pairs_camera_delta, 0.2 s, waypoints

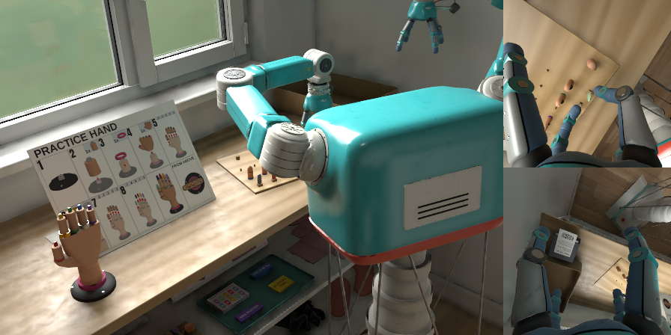R 497 -365 1660, 7 89 46, -93 22 -28, 126, tips 0 -73 123, 72 0 123, 0 72 123, -72 0 123. L 200 -106 1684, 6 89 45, 96 -18 22, 31, tips 0 22 123, 96 0 108, 0 -22 124, -93 0 111. Base. Camera 797, -7 -89 -46

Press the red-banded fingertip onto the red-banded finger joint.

R: position x=+0 y=+0 z=+0 | L: position x=+28 y=+15 z=+35 rotation rx=+0.6 ry=+2.7 rz=+1.2 grip=+1 thumb thumb_x=+0 thumb_y=+0 thumb_z=+0 index index_x=+0 index_y=+0 index_z=+0 middle middle_x=+0 middle_y=+0 middle_z=+0 ring ring_x=-3 ring_y=+0 ring_z=-3 | base forward=+0 left=+0 turn_left=+0.0
